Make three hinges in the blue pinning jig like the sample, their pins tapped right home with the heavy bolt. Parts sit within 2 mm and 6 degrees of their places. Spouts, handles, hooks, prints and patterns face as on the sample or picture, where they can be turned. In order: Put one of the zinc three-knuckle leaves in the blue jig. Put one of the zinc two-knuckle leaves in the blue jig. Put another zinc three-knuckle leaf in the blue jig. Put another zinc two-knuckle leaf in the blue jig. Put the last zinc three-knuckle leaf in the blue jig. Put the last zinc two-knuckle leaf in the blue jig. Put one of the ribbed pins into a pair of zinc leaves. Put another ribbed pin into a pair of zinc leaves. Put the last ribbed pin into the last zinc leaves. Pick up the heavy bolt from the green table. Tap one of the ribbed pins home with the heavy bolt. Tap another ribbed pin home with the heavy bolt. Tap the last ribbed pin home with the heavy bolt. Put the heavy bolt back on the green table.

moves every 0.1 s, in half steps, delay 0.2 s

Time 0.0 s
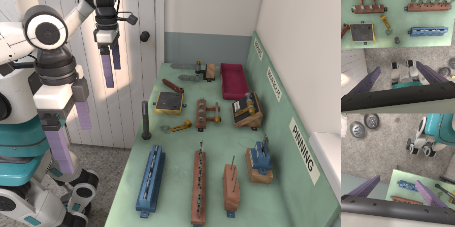C536 R447601358500600500501500600128e381554329 L450607456500600500499500400128e427553526

hold
L505500509
L509500522
L518500547
L529500573
L538500589
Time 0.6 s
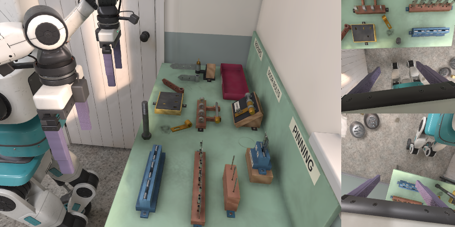C536 R447601358500600500501500600128e381554329 L452607461500600500499500400128e426554530

L540502597e484520563
L540500597e481518558
L540498597e482522552
L541500594e485524544
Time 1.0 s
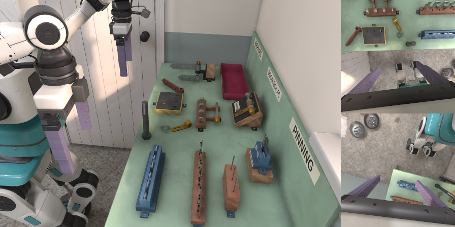C536 R447601358500600500501500600128e381554329 L461607481500600499499499400128e423559544

L537500591e485522540
L530500574e488516529
L522500550
L511500526
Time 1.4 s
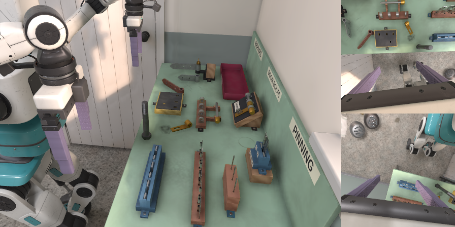C536 R447601358500600500501500600128e381554329 L469607501500600499499499400128e420564553

L506500511
L501500502
hold
hold
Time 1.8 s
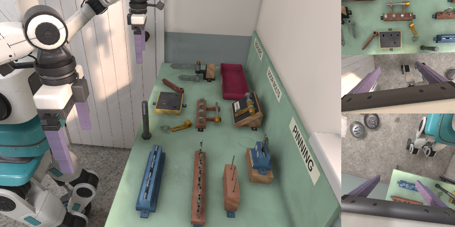C536 R447601358500600500501500600128e381554329 L470607504500600500499500400128e420565554

hold
B501500500
L500500500 B509500500
B524500500
B539500499
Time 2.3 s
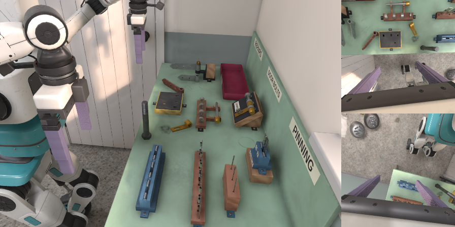C536 R447601358500600500501500600128e382554329 L471607504500600500499500400128e421565554

B549500499
B555500499
B556500500
B552500500
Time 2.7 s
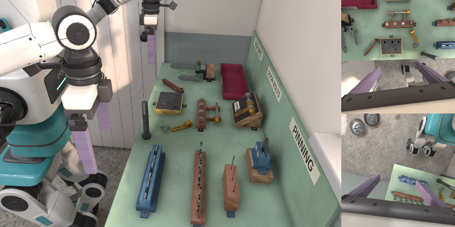C536 R465601357500600500502500600128e402554328 L489608504500600500499500400128e441565553

B543500499
B531500499
B516500500
hold
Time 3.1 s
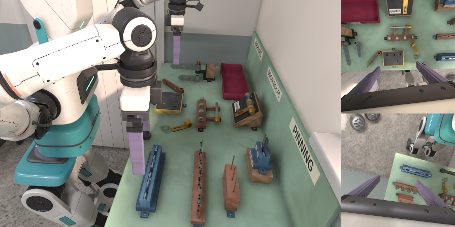C536 R487602357500600500502500600128e422554328 L511608503499600500498500400128e461565553

hold
hold
hold
hold
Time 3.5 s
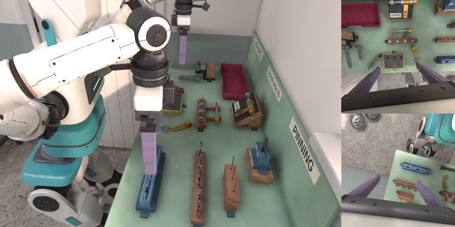C536 R489601357500600500502500600128e422554328 L512607503500600500498500400128e462565553

hold
hold
hold
R499500494500504500500
R497502486501508497500
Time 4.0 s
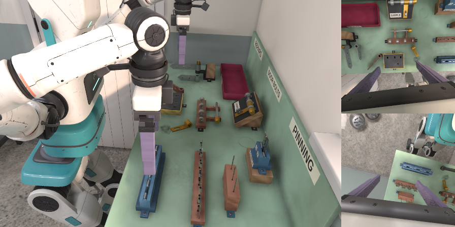C536 R489601357500600500502500600128e422554328 L512607503500600500498500400128e462565553

R496504480503514496500
R492506472503518496500
R491508466502522495500
R490512460503528494500
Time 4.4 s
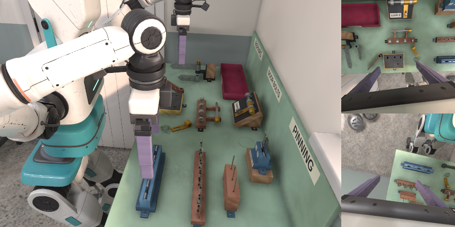C536 R488602353502600501510499600128e420557325 L513607503500600500498500400128e462565553

R488518456506532494500
R489524454506536494500
R490530456508538494500
R491536462511540494500
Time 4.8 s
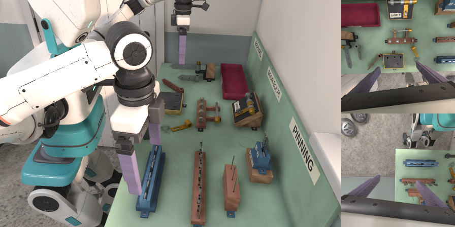C536 R486605344507600504531494595128e413566319 L513607503500600500498500400128e462565553

R494542467512540496500
R500548475513540495500e489572474
R509552486515540494500e495578478
R517554498516538496500
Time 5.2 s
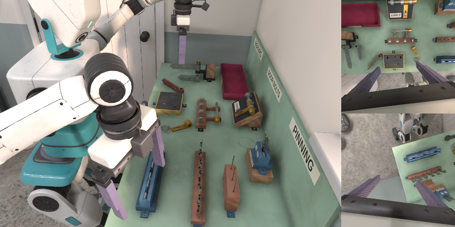C536 R484614336514599509558485580128e409581312 L513607503500600500498500400128e462565553

R525554514517536498500
R537552530516534496500e536586492
R545546546516530496500e551586498
R552536563516528496500e567580507
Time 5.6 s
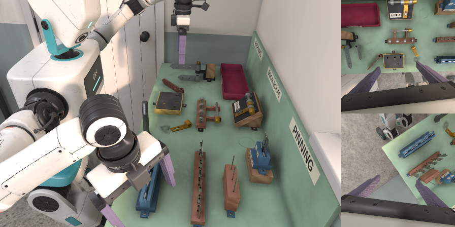C536 R489625337521596517577473557128e414601309 L513607503500600500498500400128e462565553

R564524582515522494500e582572518
R568514598515512494500e594558527
R571506612518500495500e598542536
R570504623520486499500e603530545
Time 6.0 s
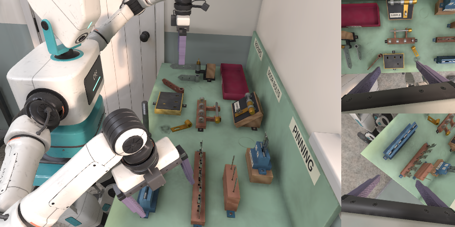C536 R502633353528593524585465538128e431617313 L513607503500600500498500400128e462565553

R562500630519480506500e602512550
R546498625516484512500e594492552
R527494610510494519500e581474550
R513494593504504525500e566460544
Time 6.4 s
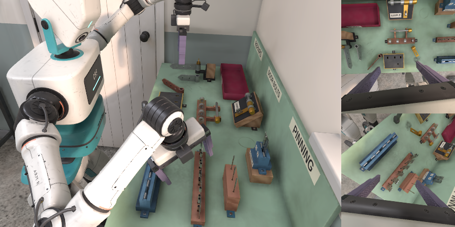C536 R516633380522590538583462541128e454619324 L513608503500600500498500400128e462565553

R507494578500510525500e556452541
R504492566494512523500e548446540
R503492557489516522500e543440538
R505490547487518518500e535436540
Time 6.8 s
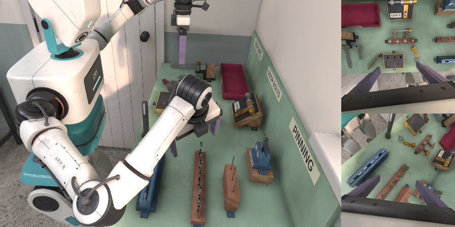C536 R519632400507592539590478538128e468609334 L513608503500600500498500400128e462565553

R506490537485520515500e527438538
R506490528482522514500e523440540
R508488519481524510500e515438537
R509484513480524506500e509438534
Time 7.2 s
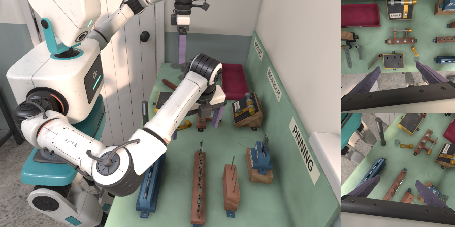C536 R520630410498596528596495526128e475595343 L512608503500600500498500400128e462565553

R510484506481522503500e506446533
R510484502483522502500e502450529
R511486499485522501500e498452526
R512484496486520499500e496458522
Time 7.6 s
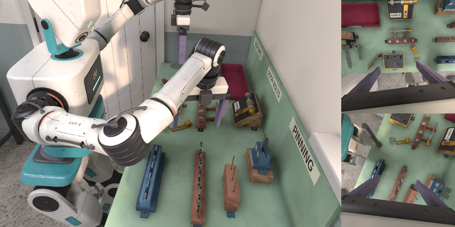C536 R522627412497599513600502509128e476582351 L512607503500600500498500400128e462565553

R511484494487518498500e495464521
R508486494489516497500e495470516
R506488494492512498500e495478512
R504492495495508498500e496484509
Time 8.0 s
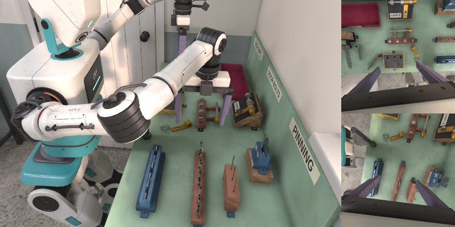C536 R524623411499600504600502493128e476574356 L513608503500600500498500400128e462565553

R504496498497506499500e497490506
hold
R500498500
hold
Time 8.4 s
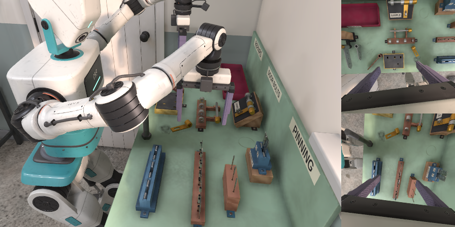C536 R525622410500600500599500487128e475572357 L513608503500600500498500400128e462565553

hold
R502504499500500500460
R504514498500500500460
R504530500500500500460
R508558498
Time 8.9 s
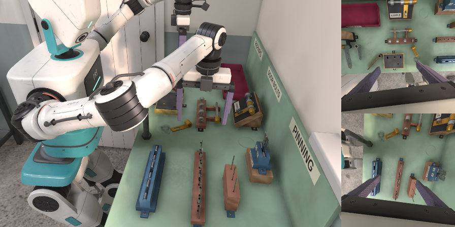C536 R525622410500600500599500487128e475572357 L513607503500600500498500400128e462565553

R512582498500500500460
R514594497500500500460
R511596499500500500460
R506588499500500500460
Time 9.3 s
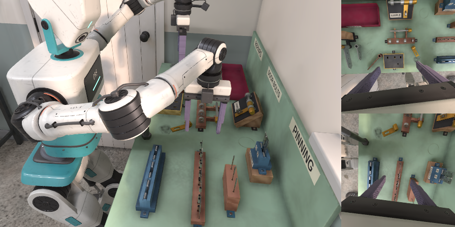C536 R527637410500600500599500487088e477580355 L513607503500600500498500400128e462565553

R502574499502500499460
R500556500501500497463
R500538500
R500518500500500500500
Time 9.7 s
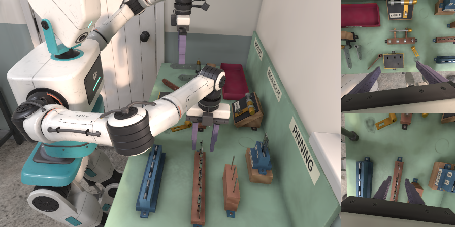C536 R528655409500600500599500487046e479587353 L513607503500600500498500400128e462565553

R500506500
hold
hold
hold
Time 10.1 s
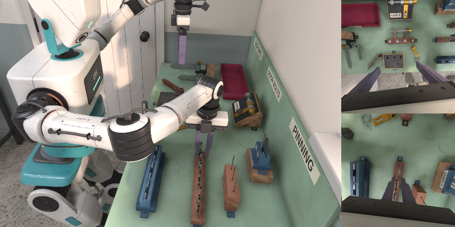C536 R528659410500600500599500487022e479589353 L513607503500600500498500400128e462565553

hold
R500498500500500500478
hold
hold
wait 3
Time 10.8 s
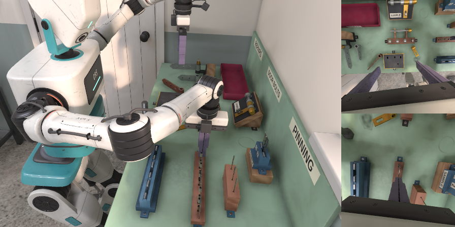C536 R528658410500600500599500487000e479588353 L513607503500600500498500400128e462565553

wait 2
R500484500
R496468502e496480502
R477450508e488466495
R451442515e484468488
R425452522e482472483
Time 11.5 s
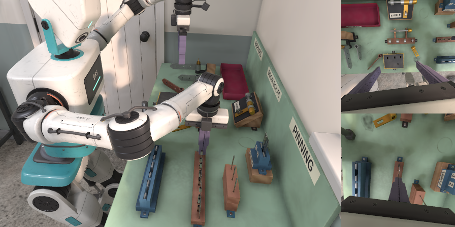C536 R528654410500600500599500487001e478584353 L513607503500600500498500400128e462565553

R408470527e481476481
R402476529e483478484
R402478529e486478491
R404484528e489480497
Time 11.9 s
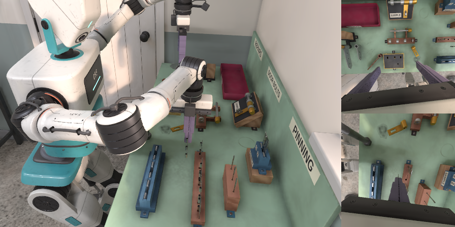C536 R510644415501600500599499487000e474579349 L513608503500600500498500400128e462565553

R413492528e492482502
R444510518
R477524508
R495520503
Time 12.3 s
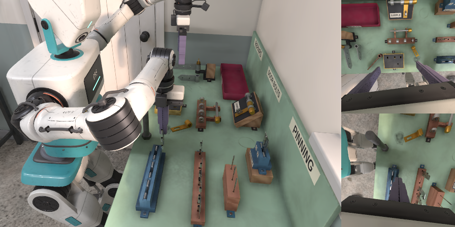C536 R491641421501600500599499487000e472575348 L512608503500600500498500400128e462565553

R498508501
hold
hold
R502508499
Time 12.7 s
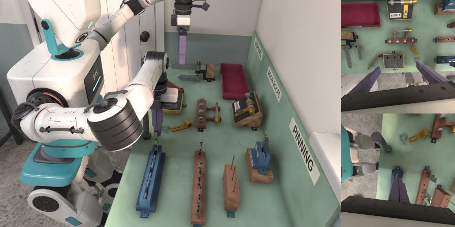C536 R490645421500600500599500487000e473576348 L513607503500600500498500400128e462565553

R500518500
R498530501
R500538500
R500538500
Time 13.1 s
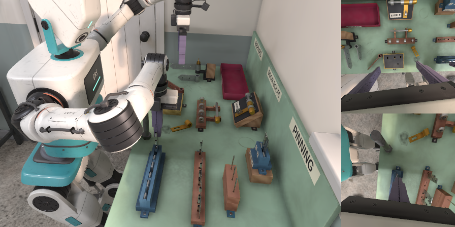C536 R490647421500600500599500487000e473578348 L513607503500600500498500400128e462565553

R500530500
R500516500
R500504500
R500502500
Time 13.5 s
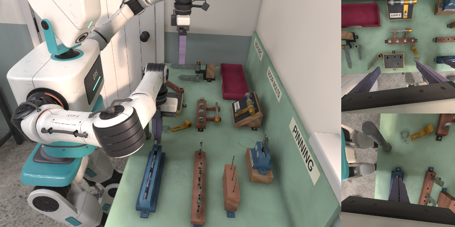C536 R490655421500600500599500487001e474581348 L513607503500600500498500400128e462565553

hold
R500502500500500500522
hold
hold
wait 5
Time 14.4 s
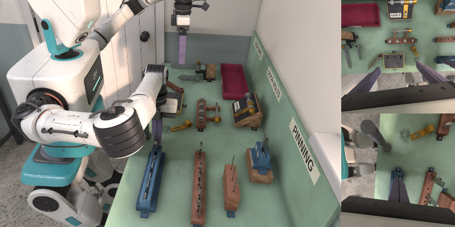C536 R490655421500600500599500487019e474581348 L513608503500600500498500400128e462565553

R500498500
R500484500
R502466499
R515446499
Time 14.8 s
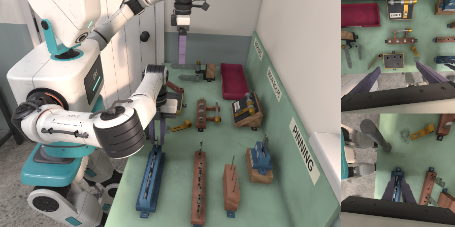C536 R490654421500600500599500487022e474581348 L513607503500600500498500400128e462565553

R530436497
R561460495e502486512
R591492492e513502520
R604510490
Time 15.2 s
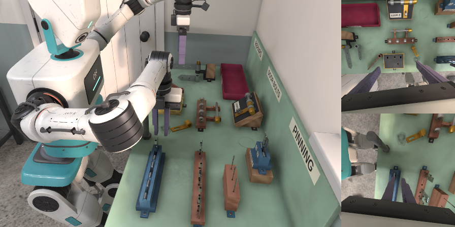C536 R497643421500600500599500487022e473577349 L512607503500600500498500400128e462565553

R604514490
R604514490
R597520491
R570542495
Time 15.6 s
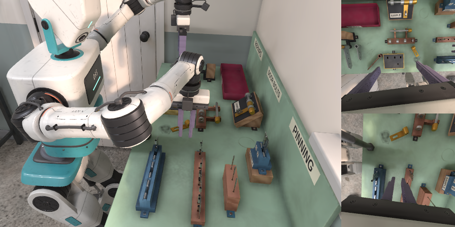C536 R520645419499600500599501487022e478581356 L513607503500600500498500400128e462565553

R537562496
R515558499
R504540500
R501520502
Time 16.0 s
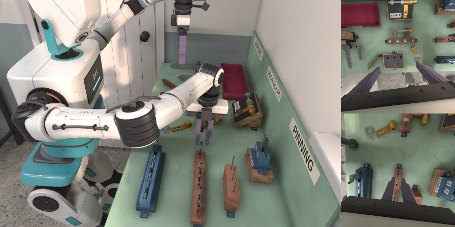C536 R530656418499600500599501487022e482587360 L513607503500600500498500400128e462565553

R500506500
hold
hold
R500500500500500500478
hold
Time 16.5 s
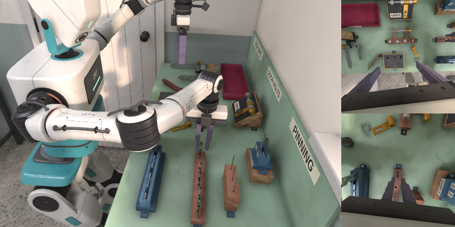C536 R530658418500600500599500487022e482588360 L513607503500600500498500400128e462565553

hold
hold
hold
hold
R500498500
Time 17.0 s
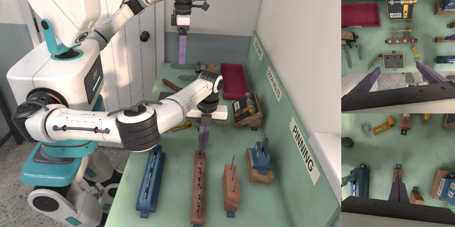C536 R530658418500600500599500487001e482588360 L513607503500600500498500400128e462565553

R500484500
R496466500
R476450493e484468483
R449444484
R423454475
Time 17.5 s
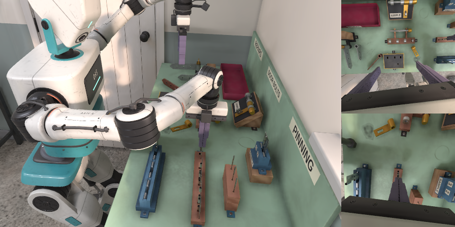C536 R527652417500600500599500487001e481584358 L513608503500600500498500400128e462565553

R407470470
R402480469
R400482474
R398486484
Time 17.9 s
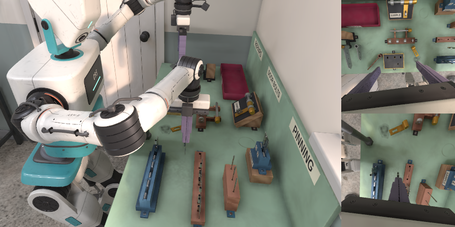C536 R509644411501600500599499487001e472580345 L513607503500600500498500400128e462565553

R405494492e470488469
R434508499e482492483
R467520502
R488516502
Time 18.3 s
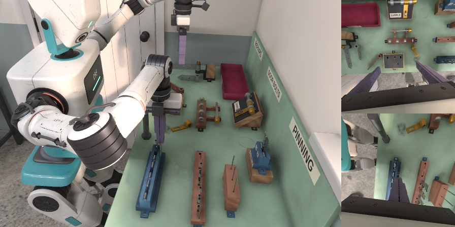C536 R490643409501600500599499487001e465578338 L512607503500600500498500400128e462565553

hold
hold
hold
R500510500
R500520500
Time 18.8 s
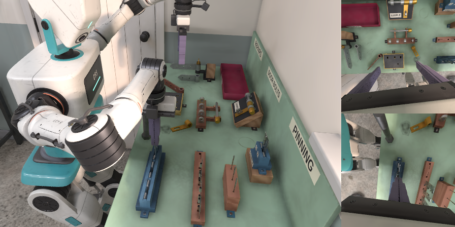C536 R488645409500600500599500487001e466578338 L513607503500600500498500400128e462565553

R500530500
R498538501
R499538503
R501530506
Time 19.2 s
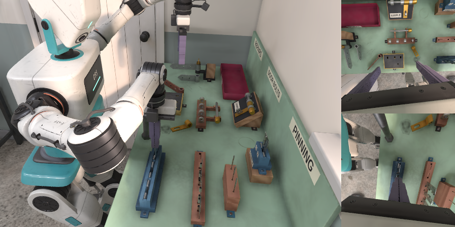C536 R488650409500600500599500487001e467581338 L513607503500600500498500400128e462565553

R502516512
R501504515
R501502511
hold
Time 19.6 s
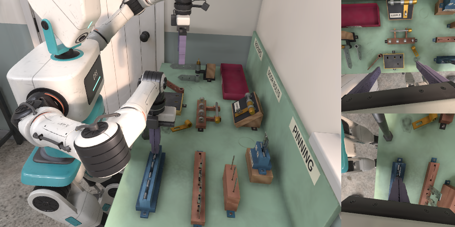C536 R488655411500600500599500487001e469583339 L512607503500600500498500400128e462565553

hold
R500500500500500500500
hold
hold
hold
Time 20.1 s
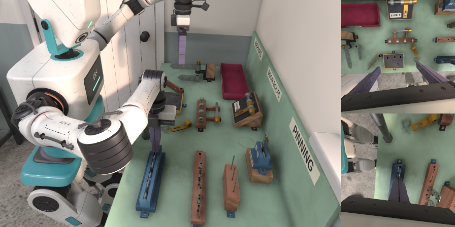C536 R488655412500600499599500487001e469583340 L513608503500600500498500400128e462565553

R500500500500500500522
hold
hold
hold
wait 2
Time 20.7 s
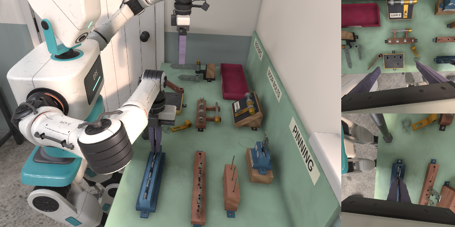C536 R488655412500600499599500487023e469582340 L513607503500600500498500400128e462565553

hold
R500488500
R501472502
R511450499
R525434491
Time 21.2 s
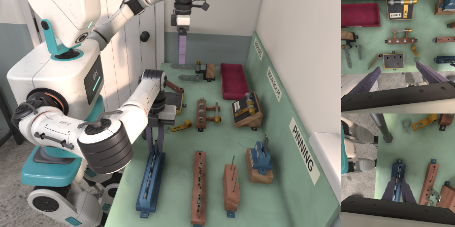C536 R488653412500600499599500487022e469581340 L513607503500600500498500400128e462565553

R554454478501500502500
R582488470
R597510464500500500500e509512504
R600514463
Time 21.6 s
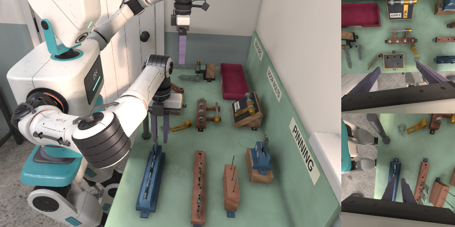C536 R497642409500600500599500487022e468580340 L512607503500600500498500400128e462565553

R600514462
R596518463
R574536472
R542560485
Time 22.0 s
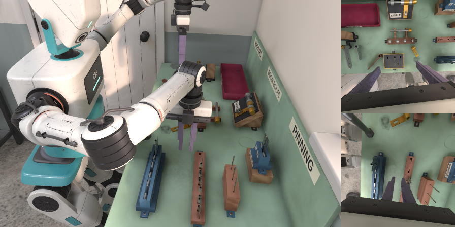C536 R518645401499600500599501487022e472583343 L512607503500600500498500400128e462565553

R518560495
R506546499
R500526500
R500510500
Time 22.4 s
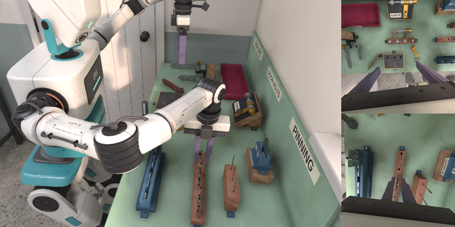C536 R527656398499600500599501487022e474589344 L513607503500600500498500400128e462565553

hold
hold
R500500500500500500477
hold
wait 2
